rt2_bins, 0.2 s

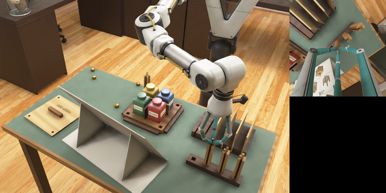R 574 95 956, 0 0 -100, 99 14 0, 4, tips 0 -9 199, 7 4 199, -6 4 199. Base. Camera 1285 149 1691, -71 -32 -62, -41 91 0

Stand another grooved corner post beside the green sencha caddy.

0 127 111 146 128 128 109 255 128 128 128 128 128 128 128 128 128 128 128 128
